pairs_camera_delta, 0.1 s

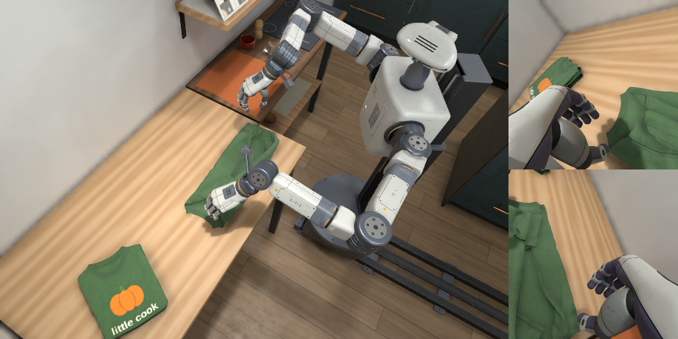R 0 -226 1257, -2 55 84, -97 20 -15, 38, tips 15 20 124, 21 73 125, 4 73 125, -12 73 121, -27 76 109. L -103 113 1121, -12 47 87, 95 -19 24, 39, tips 15 -20 125, 21 -74 126, 4 -74 125, -13 -75 122, -28 -76 109. Base. Camera 1917, 7 -56 -83

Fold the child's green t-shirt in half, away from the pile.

R: position x=+0 y=+0 z=+0 grip=+1 thumb thumb_x=+0 thumb_y=+0 thumb_z=+0 index index_x=+0 index_y=+0 index_z=+0 middle middle_x=+0 middle_y=+1 middle_z=+0 ring ring_x=-1 ring_y=+0 ring_z=+1 little little_x=+0 little_y=-1 little_z=+0 | L: position x=-4 y=+13 z=+13 rotation rx=+1.3 ry=-3.6 rz=-4.3 grip=+1 thumb thumb_x=+0 thumb_y=+0 thumb_z=+0 index index_x=+0 index_y=+0 index_z=+0 middle middle_x=+0 middle_y=+0 middle_z=+0 ring ring_x=+0 ring_y=+0 ring_z=+0 little little_x=+0 little_y=+0 little_z=+0 | base forward=+0 left=+0 turn_left=+0.0
